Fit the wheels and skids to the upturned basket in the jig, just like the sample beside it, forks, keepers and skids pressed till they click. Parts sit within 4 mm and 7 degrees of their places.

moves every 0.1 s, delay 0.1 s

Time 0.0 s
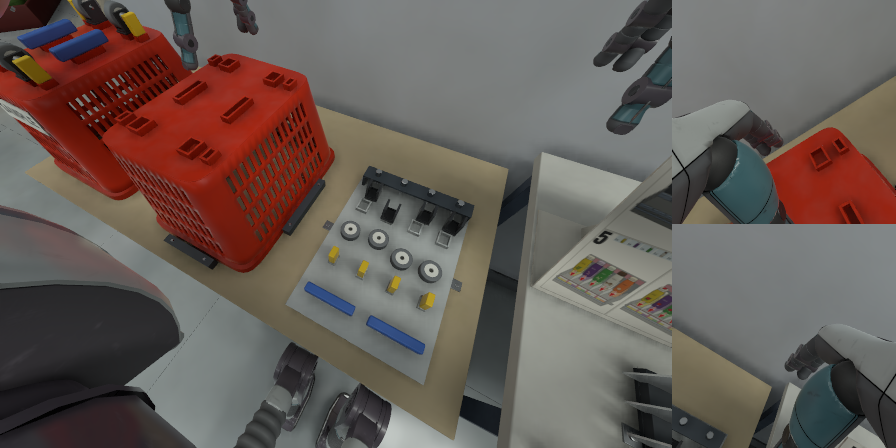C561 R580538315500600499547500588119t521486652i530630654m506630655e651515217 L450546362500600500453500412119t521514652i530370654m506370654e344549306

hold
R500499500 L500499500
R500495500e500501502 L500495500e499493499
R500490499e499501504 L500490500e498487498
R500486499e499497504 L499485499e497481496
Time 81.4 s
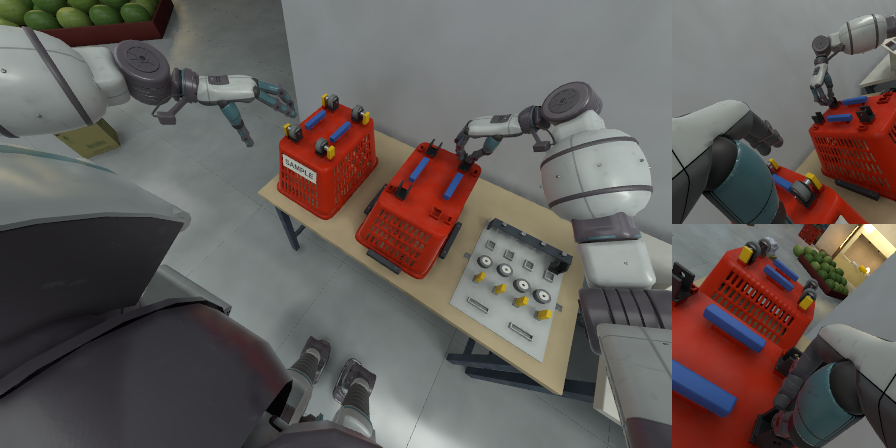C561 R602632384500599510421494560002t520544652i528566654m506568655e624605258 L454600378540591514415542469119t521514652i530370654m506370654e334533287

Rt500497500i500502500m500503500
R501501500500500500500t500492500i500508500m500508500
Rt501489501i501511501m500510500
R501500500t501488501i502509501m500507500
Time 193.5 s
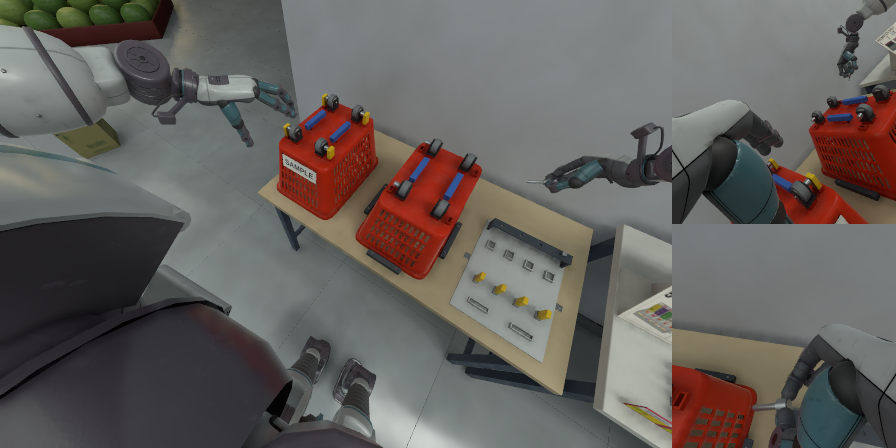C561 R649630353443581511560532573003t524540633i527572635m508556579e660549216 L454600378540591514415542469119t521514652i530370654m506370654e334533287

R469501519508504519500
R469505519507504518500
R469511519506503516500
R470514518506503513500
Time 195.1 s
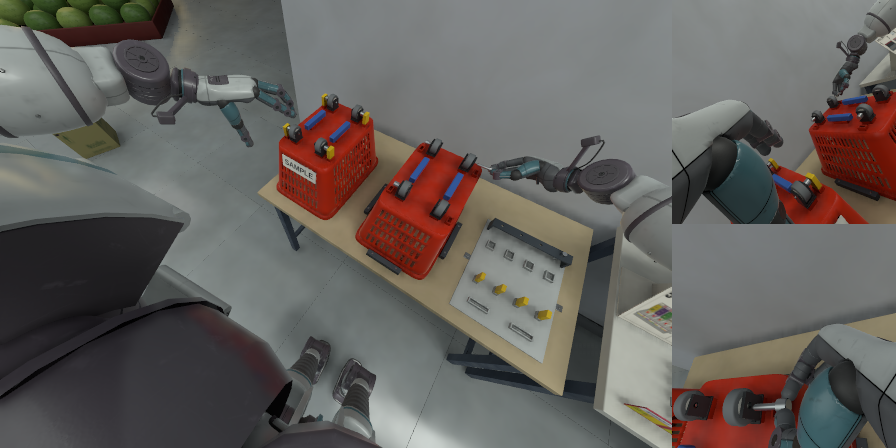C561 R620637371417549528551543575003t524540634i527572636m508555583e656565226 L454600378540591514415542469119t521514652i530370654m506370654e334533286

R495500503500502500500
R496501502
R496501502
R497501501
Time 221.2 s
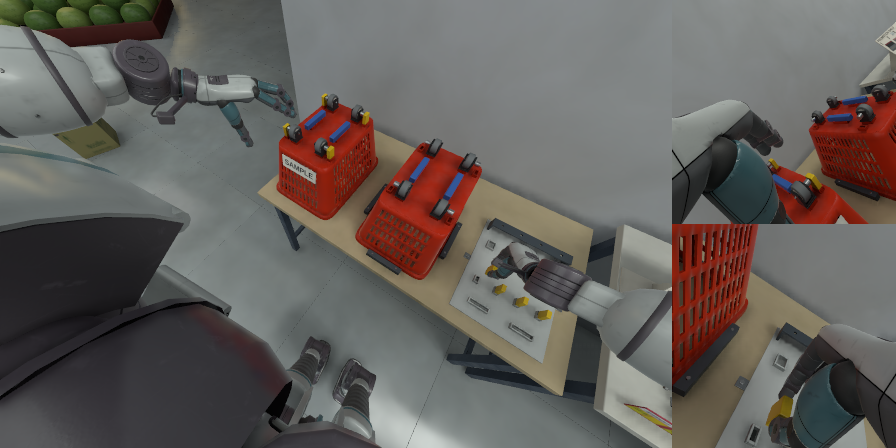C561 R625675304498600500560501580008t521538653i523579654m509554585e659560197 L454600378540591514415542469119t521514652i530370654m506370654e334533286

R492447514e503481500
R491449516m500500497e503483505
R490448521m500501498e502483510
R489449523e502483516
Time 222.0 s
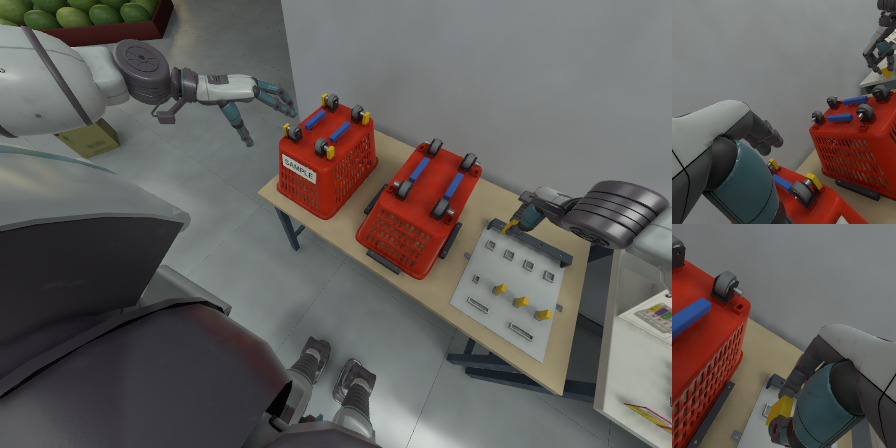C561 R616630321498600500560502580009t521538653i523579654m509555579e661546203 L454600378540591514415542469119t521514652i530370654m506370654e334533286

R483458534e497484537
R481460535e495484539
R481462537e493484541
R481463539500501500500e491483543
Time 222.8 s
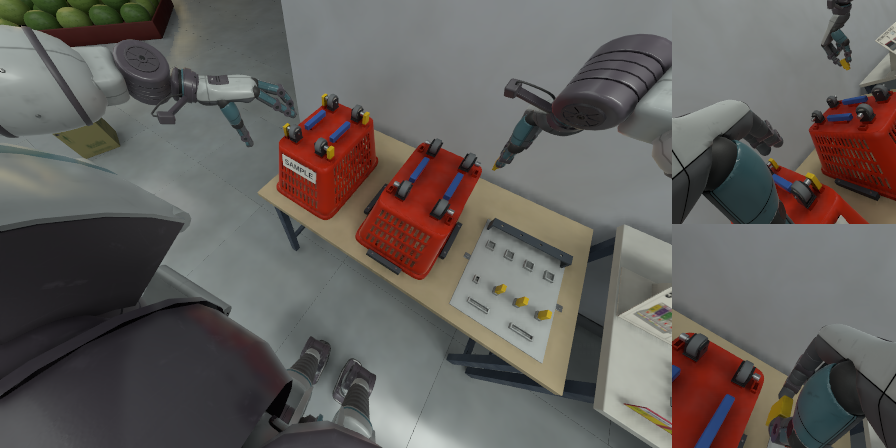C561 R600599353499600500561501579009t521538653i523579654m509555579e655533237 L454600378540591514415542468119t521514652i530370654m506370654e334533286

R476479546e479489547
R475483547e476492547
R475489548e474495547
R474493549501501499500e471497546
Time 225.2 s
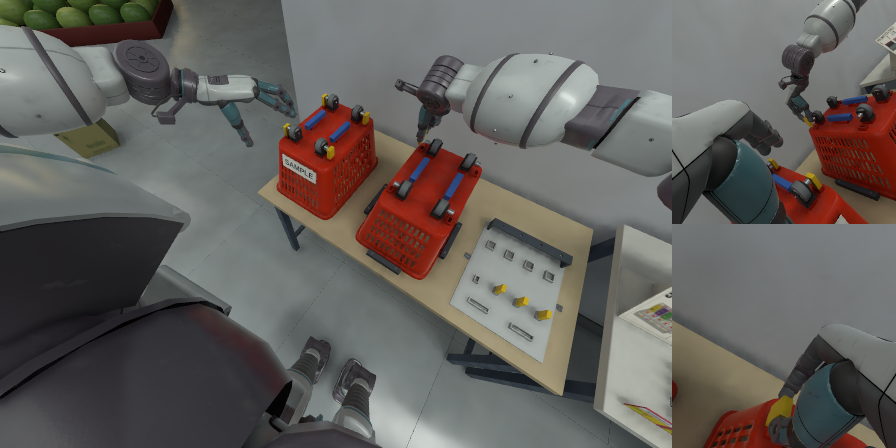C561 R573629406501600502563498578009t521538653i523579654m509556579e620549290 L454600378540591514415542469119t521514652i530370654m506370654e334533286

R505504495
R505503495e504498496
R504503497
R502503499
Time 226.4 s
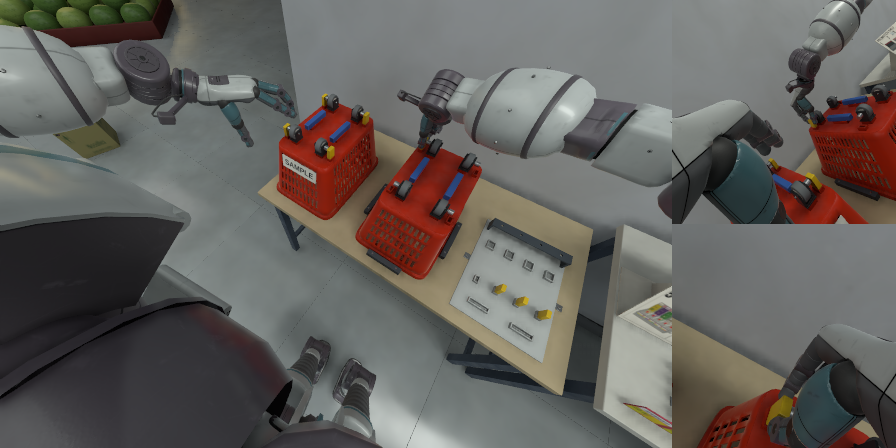C561 R575634404501600503563497577009t522537653i523578654m509556578e622552289 L454600378540591514415542469119t521514652i530370654m506370654e334533286

Rt501513497
Rt500510498i501491498
Rt500503499i500497499
Rt501500500i500500499
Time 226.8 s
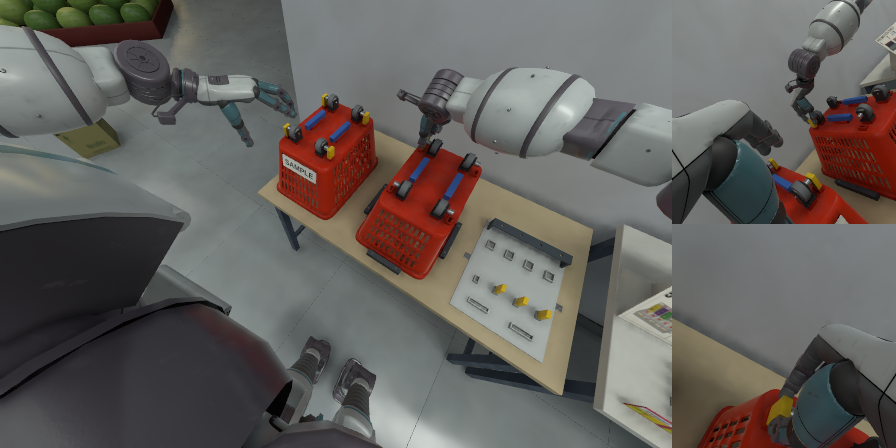C561 R575634404501600503564497577010t521537653i523579655m509556578e621552289 L454600378540591514415542469119t521514652i530370654m506370654e334533286

Rt501499500i500501500
Rt501499500
Ri500501500
Rt500497500i499502500
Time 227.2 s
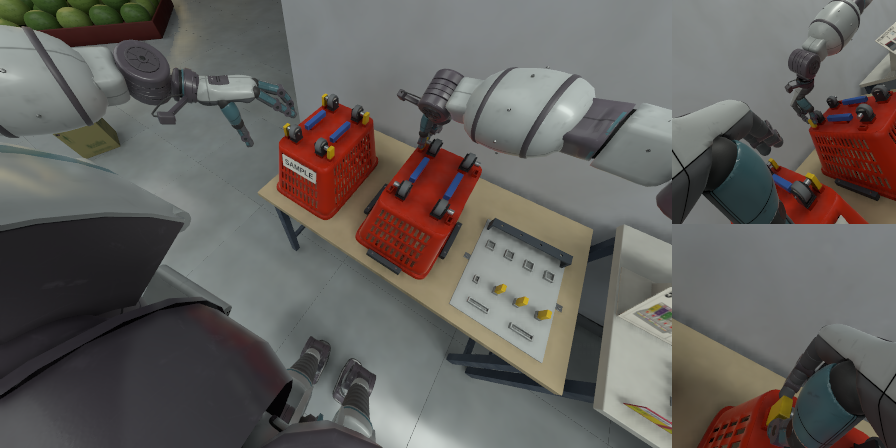C561 R575634404501600503564497577013t522535653i523581655m509556578e621552289 L454600378540591514415542469119t521514652i530370654m506370654e334533286

Rt500496500i499503500
Rt500497500i500502500m500499502
Ri500502500m500499507
R500498500t500499500m500500507
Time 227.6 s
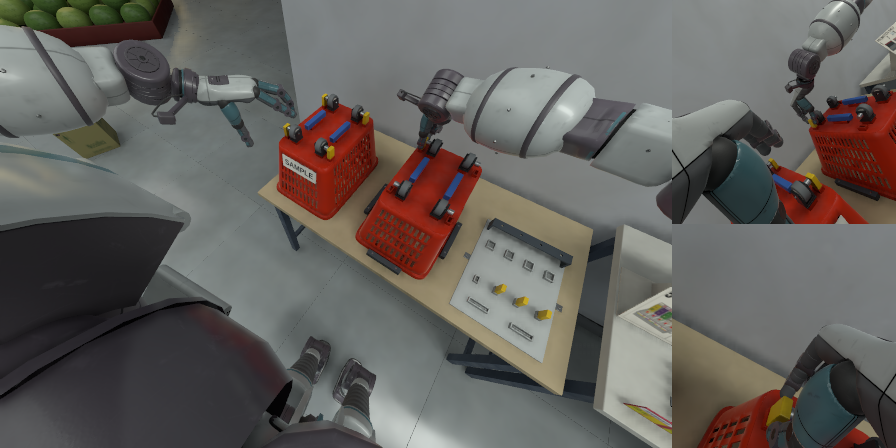C561 R575634404501600503564497577017t522532653i523583654m509556580e621552289 L454600378540591514415542469119t521514652i530370654m506370654e334533286

R500491500i500502500m500500507
R500483500m500501504
R500478500m500500503e503486499
R500480499m500500503e503486499
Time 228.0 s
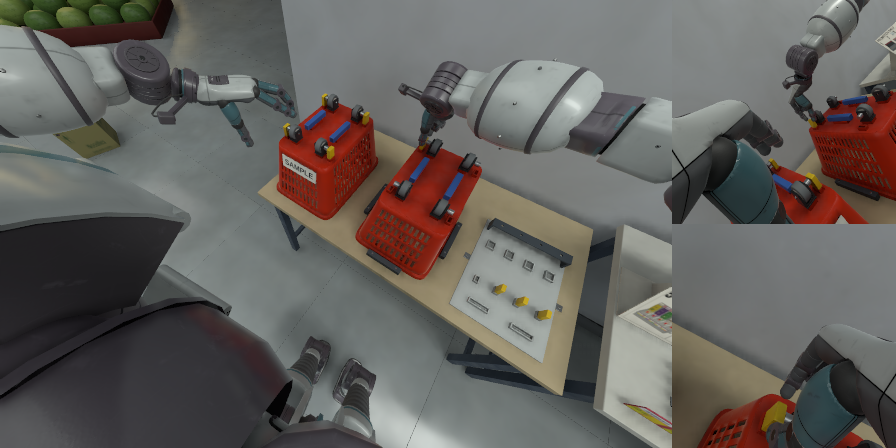C561 R575629405501600503564497577019t522531653i523585655m509556588e622550289 L454600378540591514415542469119t521514652i530370654m506370654e334533286

R500487499
Rm500500502
Rm500500502
hold
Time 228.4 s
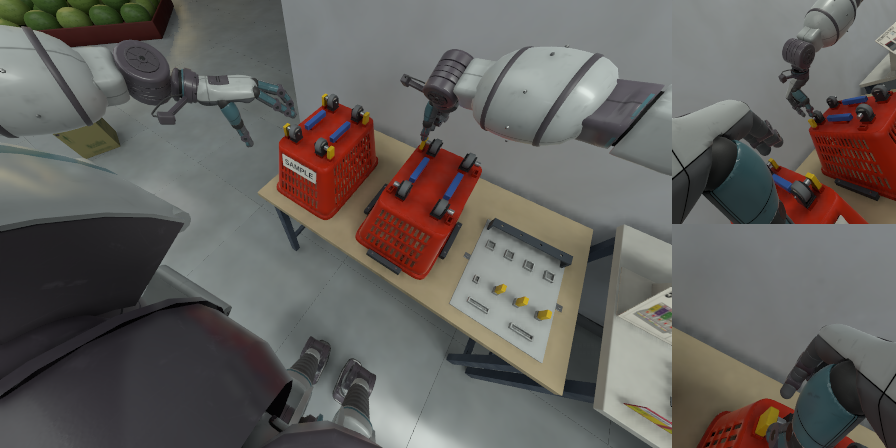C561 R575625404501600503564497577019t522531653i523586655m509555591e623546288 L454600378540591514415542469119t521514652i530370654m506370654e334533286

Rt500501500m500499502
R501501500t500504500i500496500
R501502500
R501503500t499504500i500496500
R500503501t499503500i500496500
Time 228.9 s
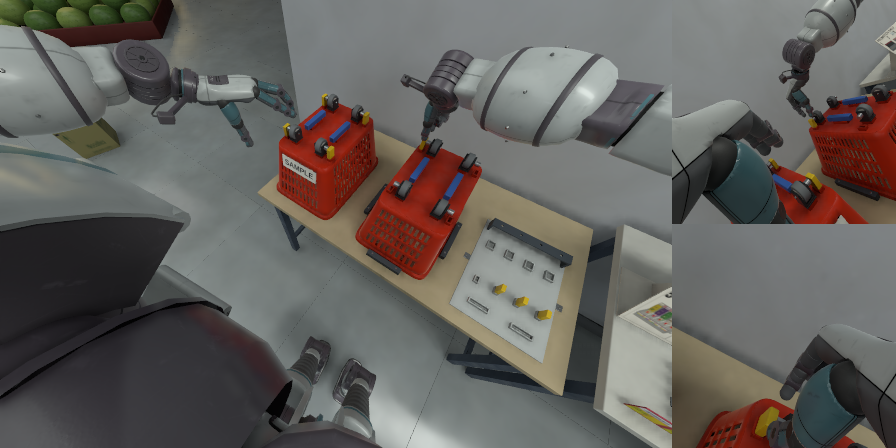C561 R576625404501600503564497577014t522534653i523583655m509554593e623547288 L454600378540591514415542469119t521514652i530370654m506370654e334533286

R500503501t500503500i501496500
R500503500t500503500i500496500
R501503500t500504500i500496500
R501503500i500496500
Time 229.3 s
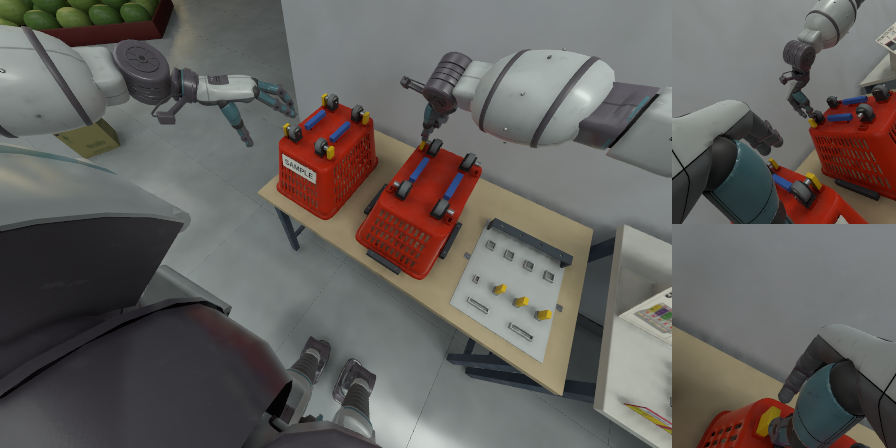C561 R576626404501600503564497577008t521538653i524578655m509554593e622547288 L454600378540591514415542469119t521514652i530370654m506370654e334533286

R501503500t500504500i500496500
R500504500t500504500i500496500
R500508500t500504500i501496500
R500512500t500504500i501495500
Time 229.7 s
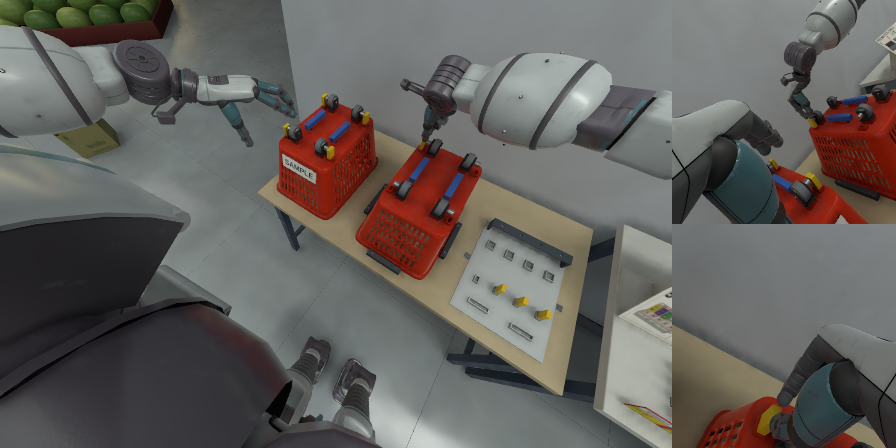C561 R576628404501600503564497577001t521542653i524573655m509554593e622548288 L454600378540591514415542469119t521514652i530370654m506370654e334533286

R500511500t500504500i500496500
R500510500i500495500
R501503501t501504500i501494500
R501496501t501505500e502494500
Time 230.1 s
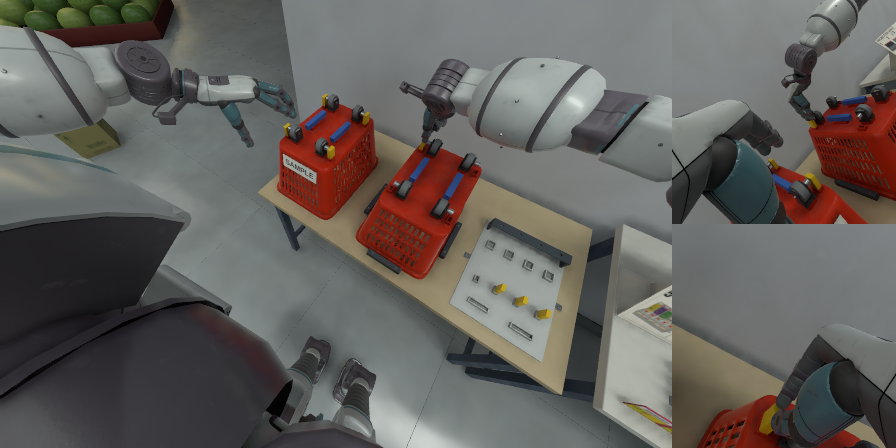C561 R576629405501600504564497577000t521545653i524571656m509554593e622550289 L454600378540591514415542469119t521514652i530370654m506370654e334533287

R501494501t501506500
Rt501503499i501494499m500500499
Rt501509497i501491497m500500497
Rt501506498i501494498m500500496
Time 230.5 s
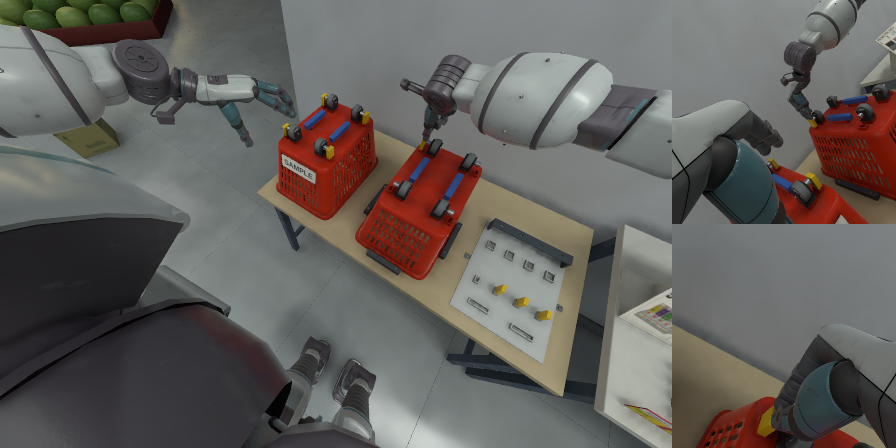C561 R576627404501600503564497577000t521548654i525566655m509554593e622548288 L453600378540591514415542469119t521514652i530370654m506370654e334533286

Rt500505499i500499500
Rm500500499
Rm500500501
Rt501506498i500497499
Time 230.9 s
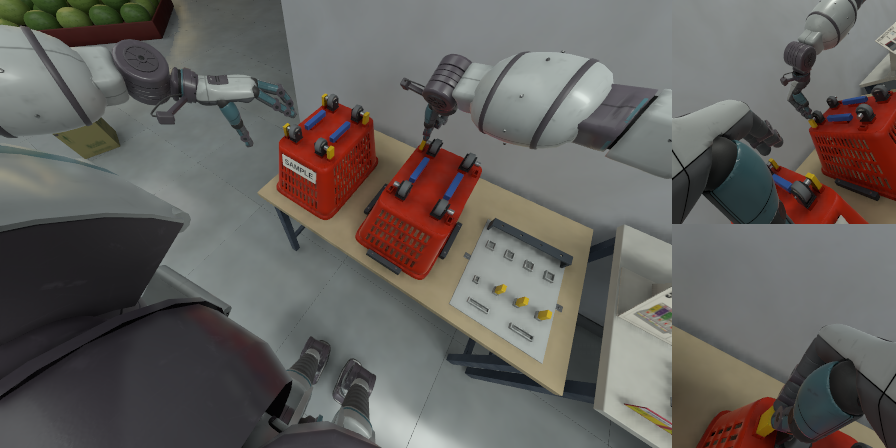C561 R576627404501600503564497577000t521548654i525564655m509554589e622548288 L454600378540591514415542469119t521514652i530370654m506370654e334533286

R500500500t501504499i500499500
Rt501503499m500500501
Rt500504499
R500501500t501505499i501496499m500500499
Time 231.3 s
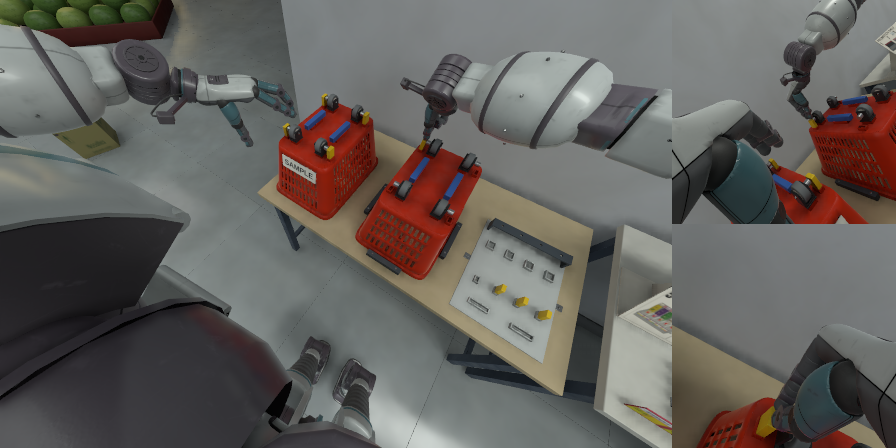C561 R576627405501600503564497577000t521549654i525565655m509554590e622548288 L454600378540591514415542469119t521514652i530370654m506370654e334533286

R500497500t500502499i500499499m500500499
R500491499t501492500i499510501m500500501
R503483495t500481500i497521501m500500503
R507479488t501480500i498520500
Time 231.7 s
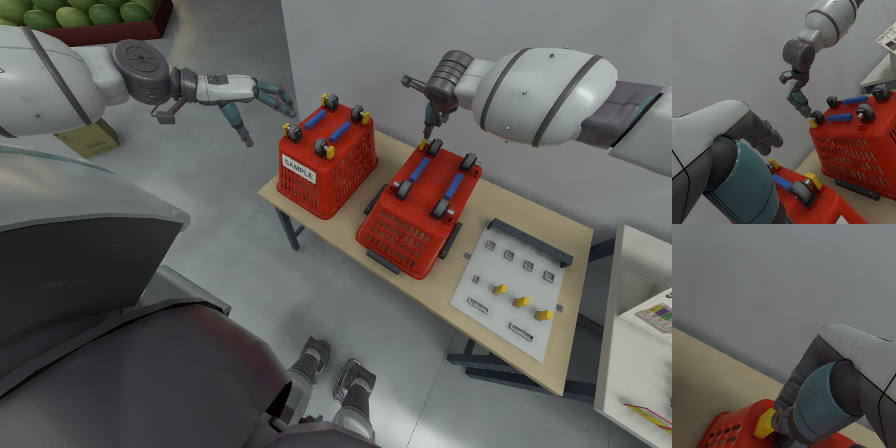C561 R576625404501600503564497577000t521544653i525568656m509554591e623547288 L454600378540591514415542469119t521514652i530370654m506370654e334533286

R512478479i498517498e519485482
R518481468i499509498e526484473
R524487459e531488465
R527493453499499501500e534493459
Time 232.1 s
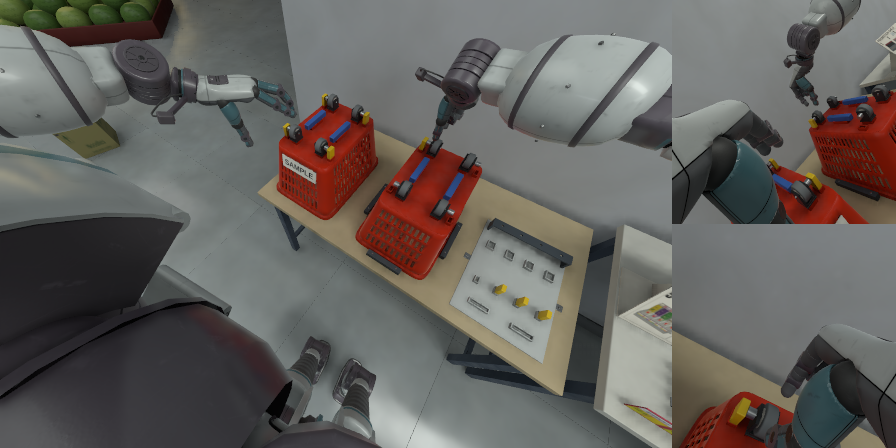C561 R582616394501600504564496577024t522527653i522589655m509554593e630542281 L454600378540591514415542469119t521514652i530370654m506370654e334533286

R529500451e533497455
R529506450e531500453
R528509451499499500500e528501453
R528514451e526504452
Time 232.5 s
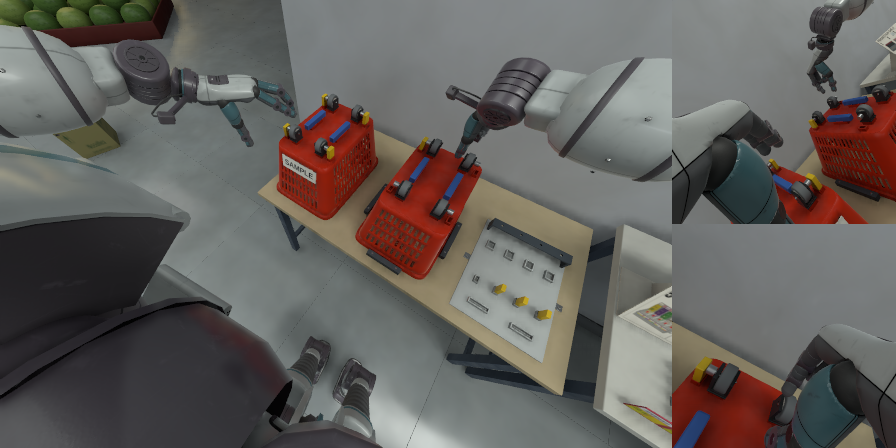C561 R594616374500600504563497578025t522527653i522589654m509554593e644540263 L454600378540591514415542469119t521514652i530370654m506370654e334533286

R528516452498499501500e523505451
R528518453e520506451
R527521454e518507451
R526524455499499500500e515509452
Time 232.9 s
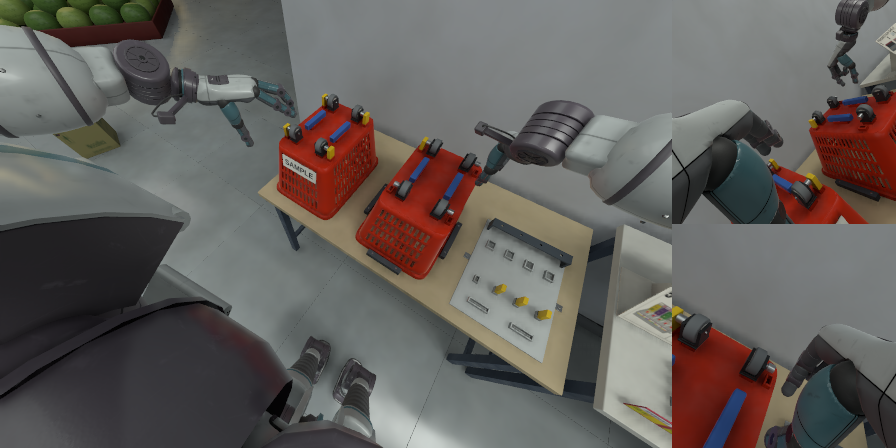C561 R605623353500600503562498578025t522527653i522589654m509554593e654542242 L454600378540591514415542469119t521514652i530370654m506370654e334533286

R525526456e512508452
R525528457499499501500e510509452
R524530458e508510454
R524533458e506510456
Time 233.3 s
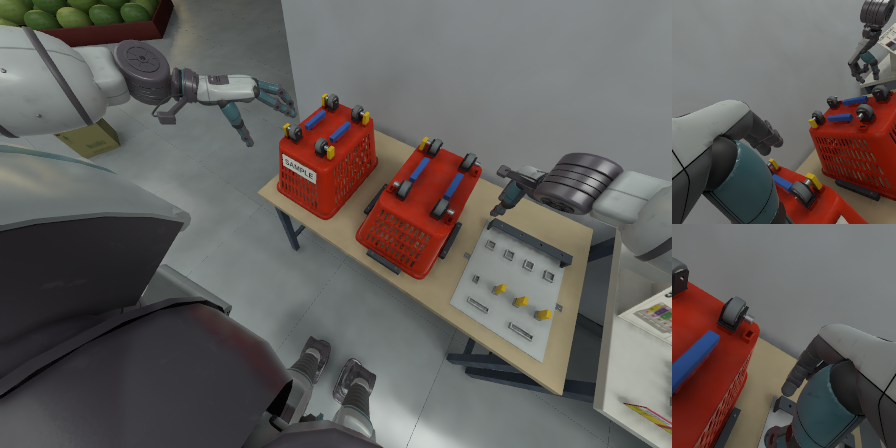C561 R616634335499600502561499579025t522527653i522589654m509554593e659545221 L454600378540591514415542468119t521514652i530370654m506370654e334533286

R523534461499499500500
R523536462
R522538463
R521539464500499501500
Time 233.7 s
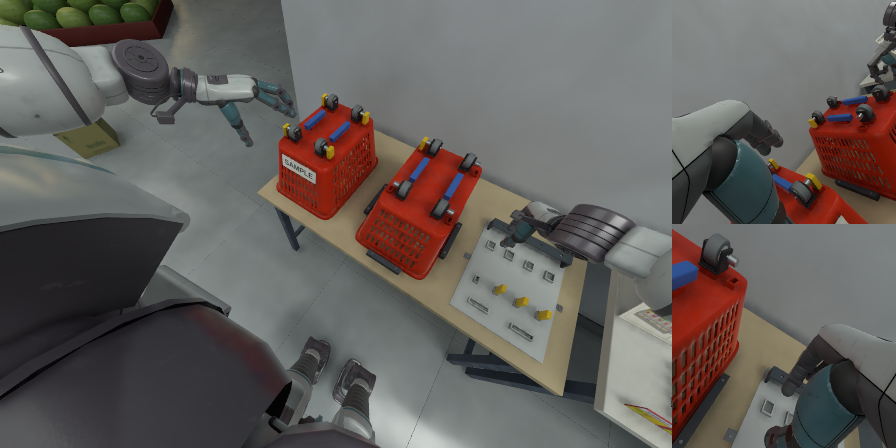C561 R625649318499600501560500580025t522527653i522589654m509554593e661550204 L453600378540591514415542469119t521514652i530370654m506370654e334533286

R520541466e498507472
R519542468
R516541471500499500500
R515539474
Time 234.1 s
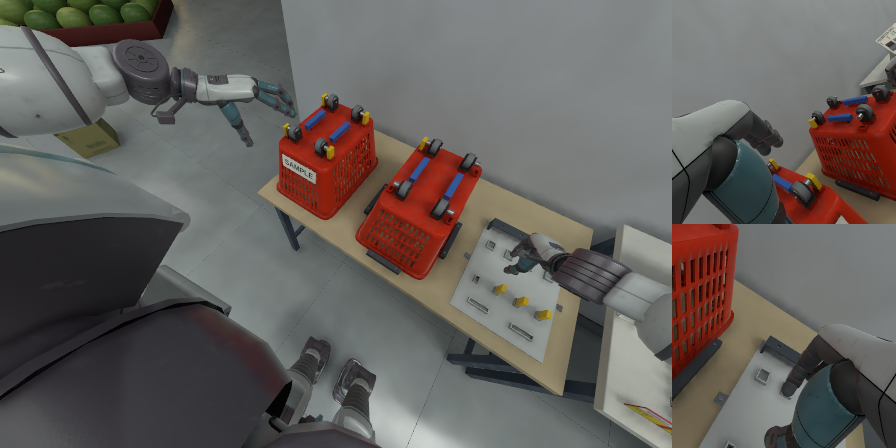C561 R633666304498600501559500581025t522527653i522589654m509554593e660554192 L454600378540591514415542469119t521514652i530370654m506370654e334533286

R512533479
R510528483
R508523486e499504498
R507519490
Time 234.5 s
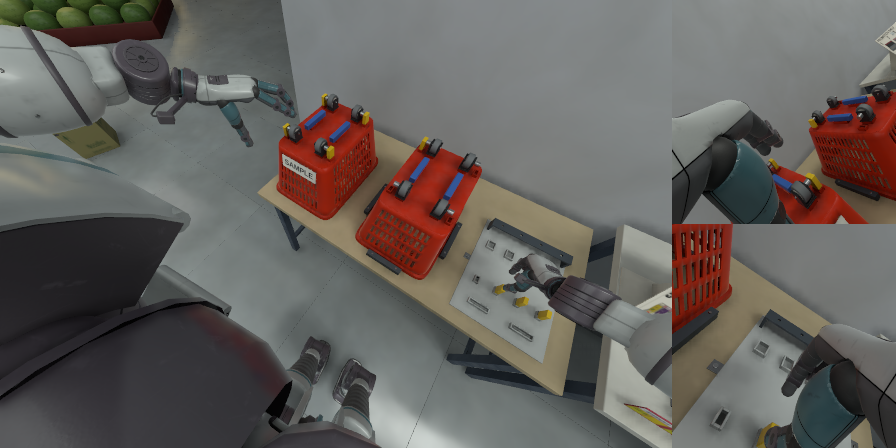C561 R638678296498600501559501581025t522527653i522589654m509554593e659558186 L454600378540591514415542469119t521514652i530370654m506370654e334533286

R504513494
R502507497
R500501499
hold
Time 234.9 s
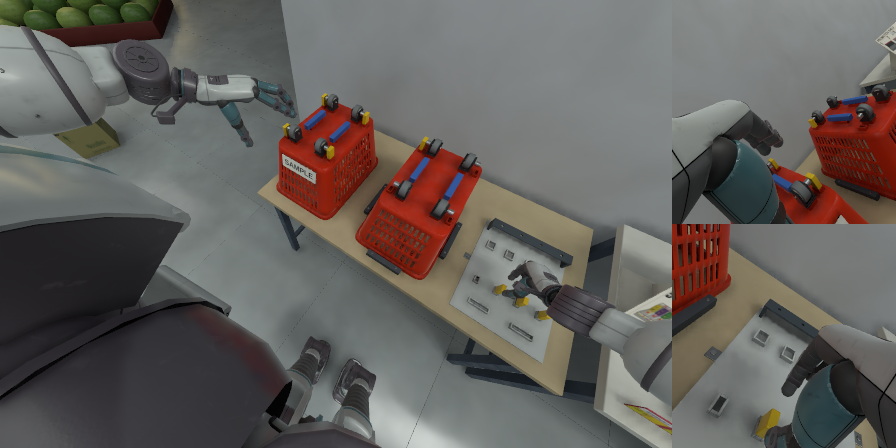C561 R640684293498600501559500581025t522527653i522589654m509554593e659559186 L454600378540591514415542469119t521514652i530370654m506370654e334533286

hold
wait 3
R500499500
hold
hold
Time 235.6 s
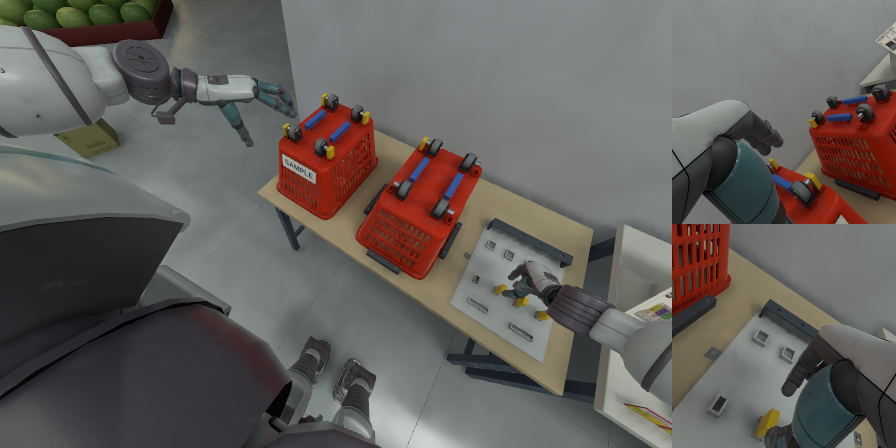C561 R639684293498600501559500581025t522527653i522589654m509554593e659559186 L454600378540591514415542469119t521514652i530370654m506370654e334533286

hold
R500503499499500500500
R500506499
R501510499
R501512499500501501500
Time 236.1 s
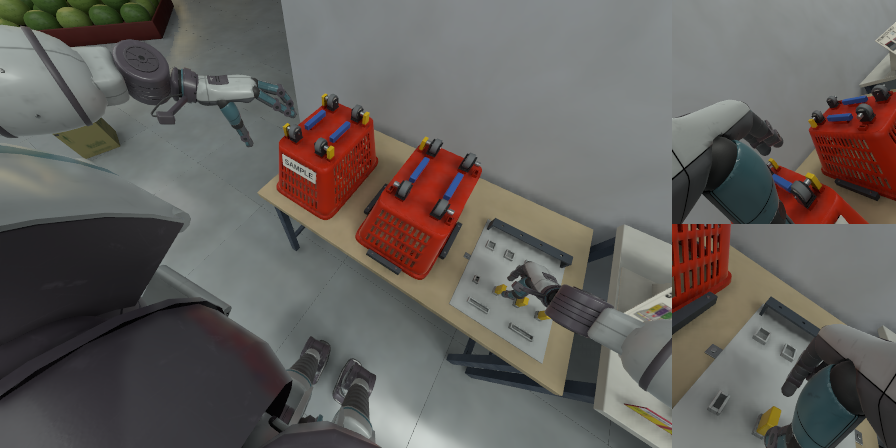C561 R640685293498600500559501581025t522527653i522589654m509554593e659559187 L454600378540591514415542469119t521514652i530370654m506370654e334533286

R500514499
R500514500
R500511500
R500508500
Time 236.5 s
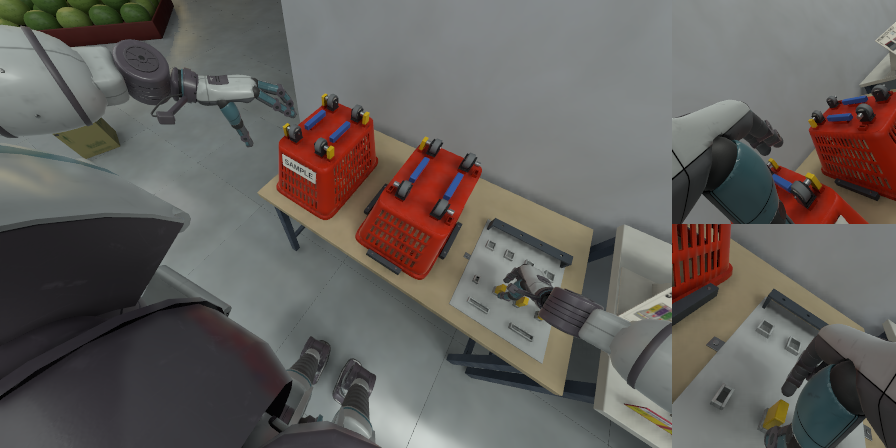C561 R640691293497600500559502580025t522527653i522589654m509554593e659562189 L454600378540591514415542469119t521514652i530370654m506370654e334533286

hold
R500501500
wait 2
R500501500t500504500
R500502500500500499500t500507500i500496501
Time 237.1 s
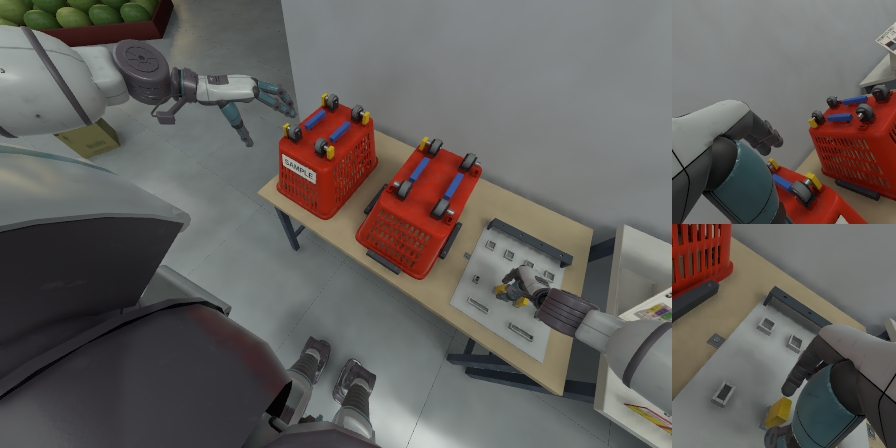C561 R640692293497600500560502580025t522527653i522589654m509554593e659563189 L454600378540591514415542469119t521514652i530370654m506370654e334533286

hold
Rt499505500i500495500
Rt500504500i501494500
Rt500504500i501493500
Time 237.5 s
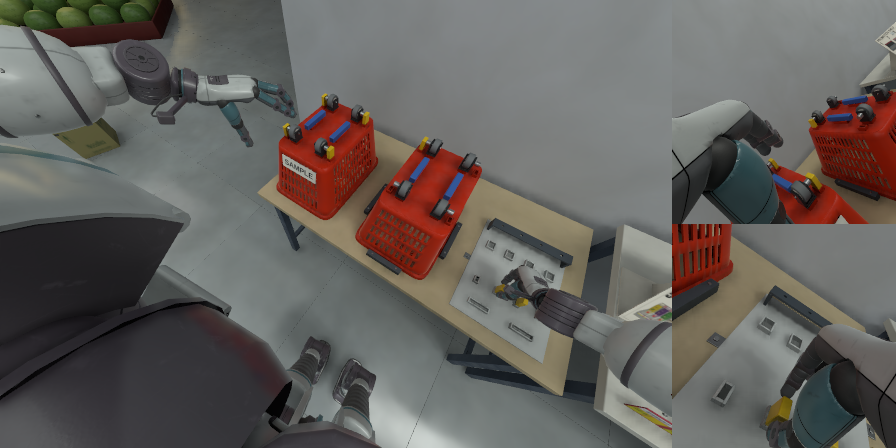C561 R640693293498600500560501580016t522533653i522586655m509554593e658564190 L454600378540591514415542469119t521514652i530370654m506370654e334533286

Rt500505500i501494500
Rt500505500i501493500
Rt500503499i500495499
Rt501509497i501491497m500500497
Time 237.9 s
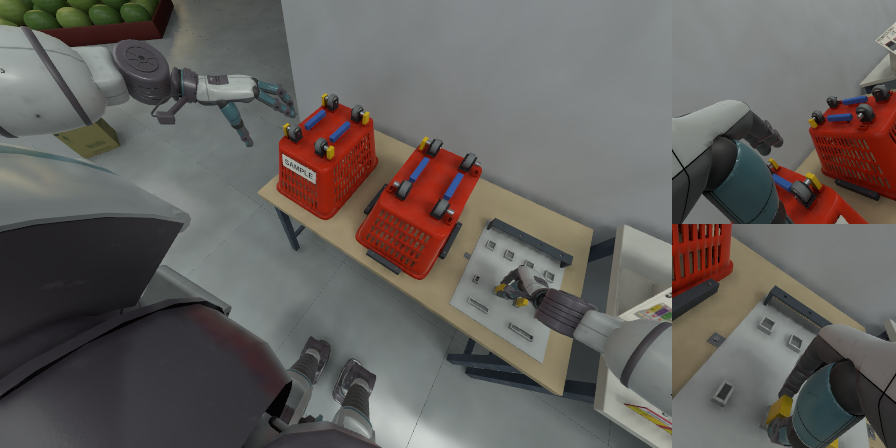C561 R640693293498600500560501580010t521537654i523580656m509554593e658564190 L454600378540591514415542469119t521514652i530370654m506370654e334533286

R500499500t501514495i502486495m500499496
R500493500t501515496m500499496
R500486501t501515496i502486496m500500496
R500477501m500500496e502486493
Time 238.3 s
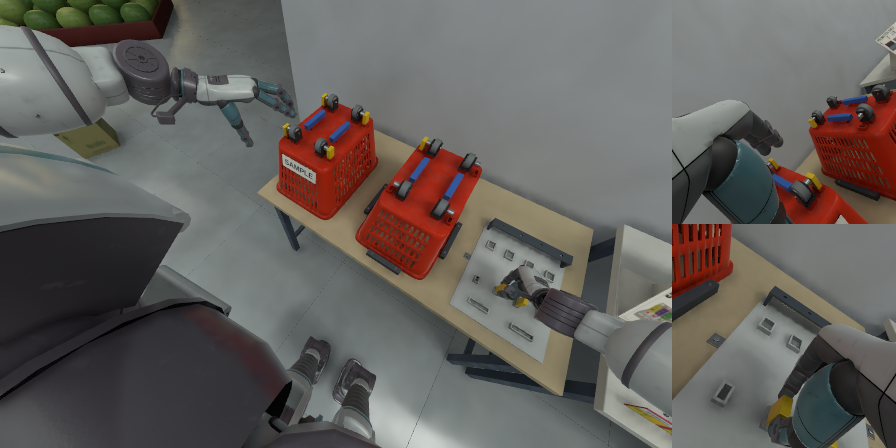C561 R640692292498600500559501580008t521537653i523578655m509554589e658563189 L454600378540591514415542469119t521514652i530370654m506370654e334533286

R500469500t502515496m500500496
R498460501m500500496
R495453503
R492448505m500500496
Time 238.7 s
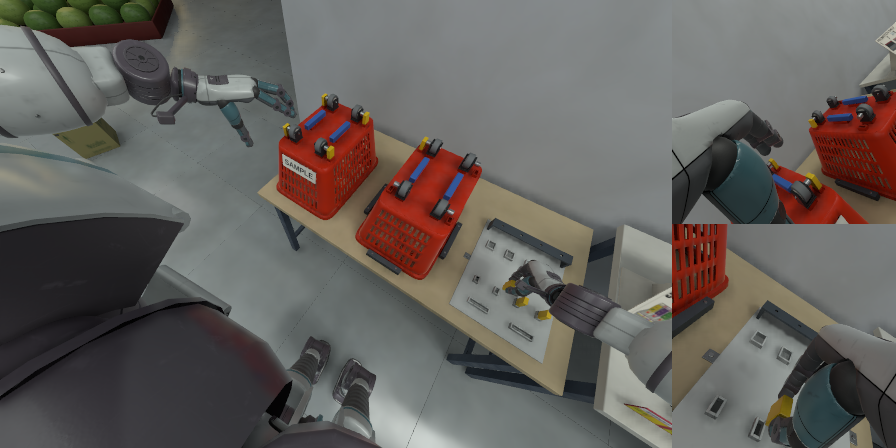C561 R640682293499600500560501580008t521537653i523578655m509554585e659557184 L454600378540591514415542469119t521514652i530370654m506370654e334533286

R489446507e500480489
R486446510
R484446513m500501498
R481448514
